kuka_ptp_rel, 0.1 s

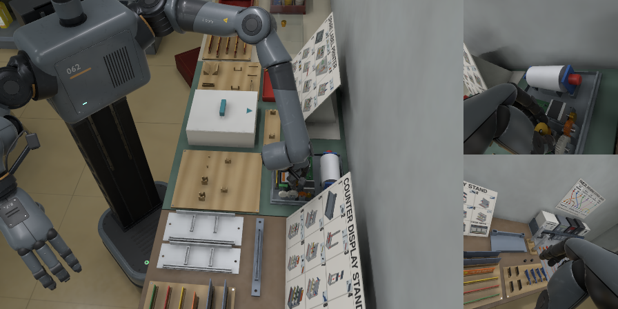R joints 34 71 0 122 69 -98 39, 539 -320 476, 0 0 -100, 100 0 0, 96, tips 17 -13 122, 29 106 123, 6 107 125, -18 107 121. L joints 87 50 -125 71 -90 68 -42, 553 332 79, 0 -7 -100, 14 -99 6, 17, tips 20 -30 123, 25 -63 124, 6 -63 124, -14 -43 56. Torso joints 735. Base. Camera 1017 -272 1125, -50 39 -77, 65 76 -5

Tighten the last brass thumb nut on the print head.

R: PTP_REL {A1 0.17, A2 0.05, A3 0.05, A4 -0.04, A5 0.14, A6 -0.13, A7 0.01}
L: PTP_REL {A1 0.10, A2 3.42, A3 1.16, A4 5.01, A5 -7.92, A6 -3.62, A7 -5.36}
L: GRIP(1.6)
SET_torso({t1 -1.2})
